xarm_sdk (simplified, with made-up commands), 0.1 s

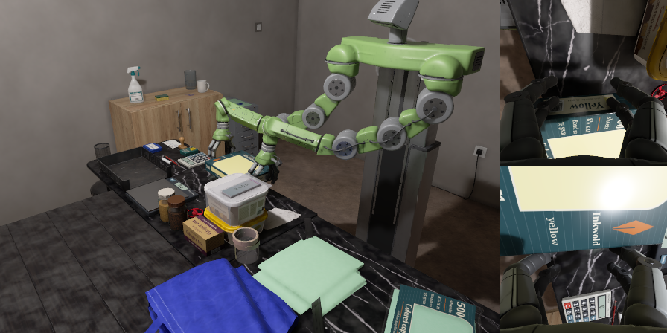R 355 -683 98, 16 8 -98, 99 -6 15, 78, tips 18 -48 147, 18 46 147, -18 46 147, -18 -46 147. L 375 -353 101, 13 -10 -99, 99 -6 14, 79, tips 18 48 147, 18 -47 147, -18 -48 147, -18 47 147. Camera 1355 753 867, -58 -70 -43, -77 64 -1
right.set_servo_cartesian([355.0, -683.2, 98.3, 171.2, -5.3, 87.4])
right.set_gripper_position(523)
right.move_thumb(18.2, -47.5, 146.6)
right.move_index(18.4, 46.1, 147.0)
right.move_middle(-18.4, 46.5, 146.8)
right.move_ring(-18.4, -46.5, 146.8)
left.set_servo_cartesian([374.6, -353.5, 100.7, 172.0, 5.1, 86.1])
left.set_gripper_position(535)
left.move_thumb(18.4, 48.0, 146.7)
left.move_index(18.4, -47.3, 146.6)
left.move_middle(-18.4, -48.1, 146.9)
left.move_ring(-18.4, 46.9, 146.7)

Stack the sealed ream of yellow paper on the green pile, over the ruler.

right.set_servo_cartesian([359.2, -672.3, 121.4, 171.0, -6.8, 87.4])
right.set_gripper_position(524)
right.move_thumb(21.7, -45.3, 146.5)
right.move_index(18.4, 48.3, 146.8)
right.move_middle(-18.4, 46.8, 146.4)
right.move_ring(-18.4, -46.8, 146.4)
left.set_servo_cartesian([373.6, -365.2, 136.6, 171.2, 7.2, 85.3])
left.set_gripper_position(536)
left.move_thumb(18.4, 48.0, 146.8)
left.move_index(18.4, -46.8, 146.6)
left.move_middle(-18.4, -49.0, 146.6)
left.move_ring(-18.4, 49.6, 145.9)
